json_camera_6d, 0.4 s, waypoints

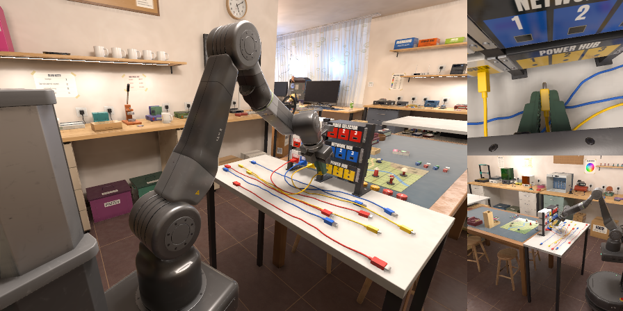R 345 56 871, 43 74 52, 54 25 -81, 11. Base. Camera 399, 0 -95 -30
{"arm": {"position": [0.345, 0.056, 0.871], "rotation": [0.727, -0.623, 0.289, 0.536, 0.252, -0.805], "gripper": 0.011}, "base": [0.000, 0.000, 0.000]}

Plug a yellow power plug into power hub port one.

{"arm": {"position": [0.347, 0.055, 0.882], "rotation": [0.691, -0.639, 0.338, 0.598, 0.243, -0.763], "gripper": 0.000}, "base": [0.000, 0.000, 0.000]}
